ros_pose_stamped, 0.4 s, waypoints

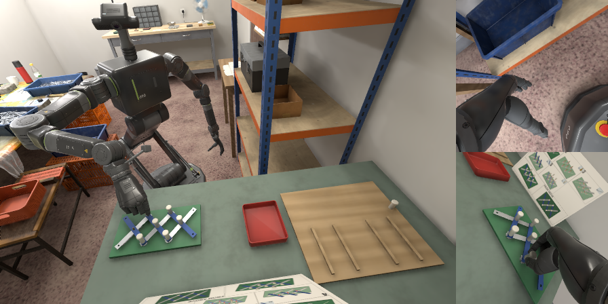R 599 -403 895, 3 -1 -100, 97 -24 3, 0, tips 15 36 124, 16 58 125, 6 44 63, -10 43 57, -22 41 51. L 103 400 347, -26 -48 -84, -57 -62 54, 96, tips 15 12 123, 21 -106 124, 4 -106 125, -13 -107 122, -28 -104 102. Base. Camera 1095 -513 1472, -52 56 -65, 77 64 -6
right_pose: {position: {x: 0.5993, y: -0.4034, z: 0.8950}, orientation: {x: 0.789, y: 0.615, z: 0.007, w: 0.013}}
right_gripper: {position: 0.0004}
right_thumb: {thumb_x: 0.0152, thumb_y: 0.0356, thumb_z: 0.1238}
right_index: {index_x: 0.0158, index_y: 0.0578, index_z: 0.1253}
right_middle: {middle_x: 0.0064, middle_y: 0.0444, middle_z: 0.0632}
right_ring: {ring_x: -0.0099, ring_y: 0.0432, ring_z: 0.0565}
right_little: {little_x: -0.0218, little_y: 0.0414, little_z: 0.0510}
left_pose: {position: {x: 0.1026, y: 0.4001, z: 0.3471}, orientation: {x: 0.900, y: -0.330, z: -0.043, w: 0.281}}
left_gripper: {position: 0.0960}
left_thumb: {thumb_x: 0.0151, thumb_y: 0.0120, thumb_z: 0.1231}
left_index: {index_x: 0.0211, index_y: -0.1057, index_z: 0.1242}
left_middle: {middle_x: 0.0040, middle_y: -0.1062, middle_z: 0.1253}
left_ring: {ring_x: -0.0125, ring_y: -0.1069, ring_z: 0.1215}
left_little: {little_x: -0.0281, little_y: -0.1044, little_z: 0.1022}
base: {forward: 0.0000, left: 0.0000, turn_left: 0.000}

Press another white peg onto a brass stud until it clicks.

right_pose: {position: {x: 0.5989, y: -0.4043, z: 0.8879}, orientation: {x: 0.789, y: 0.615, z: 0.007, w: 0.013}}
right_thumb: {thumb_x: 0.0186, thumb_y: 0.0595, thumb_z: 0.1142}
right_index: {index_x: 0.0208, index_y: 0.0338, index_z: 0.1143}
right_middle: {middle_x: 0.0063, middle_y: 0.0454, middle_z: 0.0624}
right_ring: {ring_x: -0.0101, ring_y: 0.0431, ring_z: 0.0559}
right_little: {little_x: -0.0213, little_y: 0.0414, little_z: 0.0518}
left_pose: {position: {x: 0.1030, y: 0.4003, z: 0.3467}, orientation: {x: 0.900, y: -0.330, z: -0.043, w: 0.281}}
base: {forward: 0.0000, left: 0.0001, turn_left: 0.000}
